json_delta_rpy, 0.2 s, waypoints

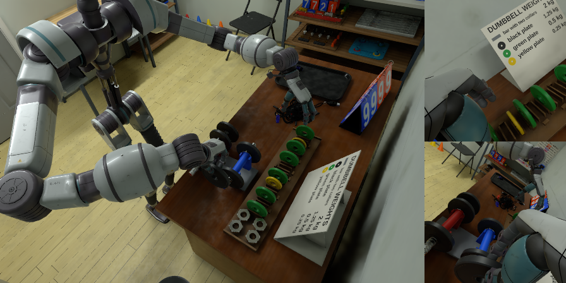R 601 -98 266, 2 0 -100, 2 100 0, 10, tips 22 41 153, 32 71 155, 5 72 154. L 721 376 188, 0 -13 -99, -97 23 -3, 106, tips 21 5 153, 30 -121 155, 6 -121 155. Base. Camera 990 -549 1090, -42 50 -75, 82 56 -9

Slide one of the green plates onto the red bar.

{"right": {"position": {"x": -36.6, "y": -34.6, "z": -28.0}, "rotation": {"roll": -0.1, "pitch": 0.4, "yaw": 0.1}, "grip": 0.00, "thumb": {"thumb_x": 3.6, "thumb_y": 36.8, "thumb_z": -16.9}, "index": {"index_x": -3.1, "index_y": -26.2, "index_z": -12.1}, "middle": {"middle_x": 1.3, "middle_y": -11.9, "middle_z": -5.8}}, "left": {"position": {"x": 26.5, "y": 18.9, "z": -24.0}, "rotation": {"roll": -0.1, "pitch": 1.5, "yaw": 8.5}, "thumb": {"thumb_x": 0.1, "thumb_y": -0.1, "thumb_z": 0.0}, "index": {"index_x": 0.0, "index_y": 0.1, "index_z": 0.0}, "middle": {"middle_x": 0.0, "middle_y": -0.2, "middle_z": 0.0}}, "base": {"forward": -0.1, "left": 0.1, "turn_left": 0.0}}
